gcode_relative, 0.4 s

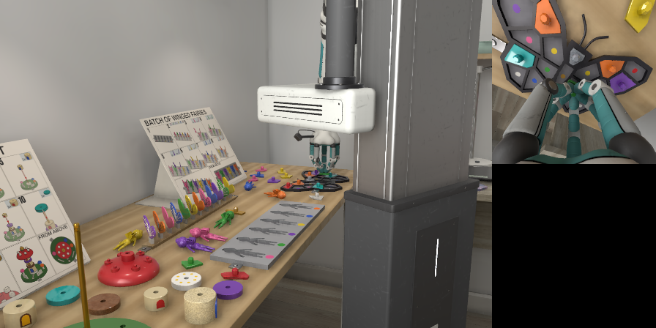R 487 -313 48, 0 1 -100, 18 -98 -1, 7, tips 0 -12 145, 11 -3 145, 6 9 145, -7 10 145, -12 -3 145. Base. Camera -652 801 407, 81 -55 -21, -57 -82 -2

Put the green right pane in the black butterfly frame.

G91 G1 X-1.7 Y-9.3 Z-16.0 A0.0 B0.0 C0.0 S0.0
